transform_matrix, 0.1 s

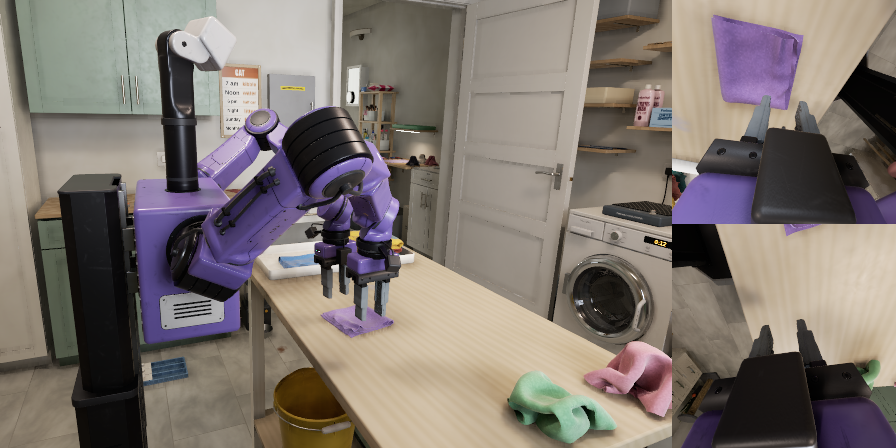R 387 -186 960, 0 1 -100, 99 13 0, 36. L 393 17 924, 1 -5 -100, -98 -20 0, 38. Base. Camera -8 -959 1357, 37 90 -24, 93 -37 2
right matrix: -0.131 0.991 0.002 0.387 0.991 0.131 0.011 -0.186 0.011 0.003 -1.000 0.960; gripper: 0.036
left matrix: 0.204 -0.979 0.010 0.393 -0.978 -0.204 -0.051 0.017 0.052 0.000 -0.999 0.924; gripper: 0.038
base: 0.000 0.000 0.000

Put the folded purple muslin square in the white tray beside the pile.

right matrix: -0.114 0.994 0.001 0.408 0.994 0.114 -0.006 -0.238 -0.006 0.000 -1.000 0.976; gripper: 0.033
left matrix: 0.204 -0.979 0.002 0.417 -0.978 -0.204 -0.033 0.015 0.033 0.004 -0.999 0.922
